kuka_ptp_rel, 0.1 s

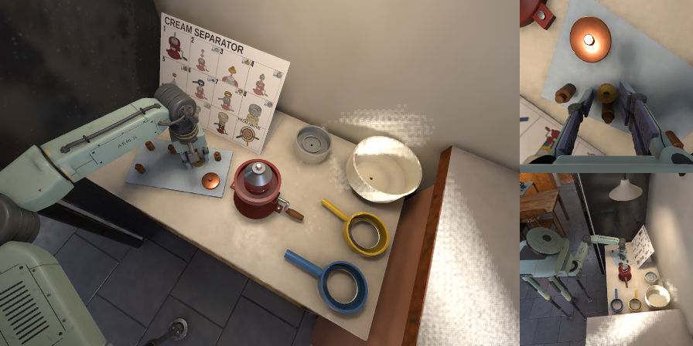R joints -82 106 98 92 -106 -82 -63, 669 326 38, 0 0 -100, -82 57 0, 42. Torso joints 569. Base. Camera 473 -26 690, 38 23 -90, 58 -81 4

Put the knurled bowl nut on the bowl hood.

PTP_REL {A1 -0.03, A2 -0.05, A3 0.02, A4 0.04, A5 0.06, A6 0.04, A7 -0.02}
